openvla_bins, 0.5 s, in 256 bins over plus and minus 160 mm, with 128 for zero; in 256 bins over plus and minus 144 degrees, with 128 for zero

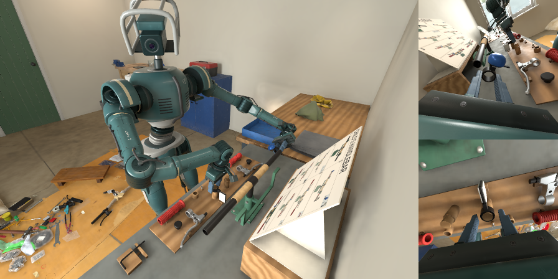R 23 208 839, -14 80 58, -63 38 -68, 44. L 357 55 984, -55 54 -64, -58 31 75, 28. Base. Camera 656, 0 -87 -49

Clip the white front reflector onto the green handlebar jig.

128 128 128 128 128 128 2 128 128 128 128 128 128 1 128 128 128
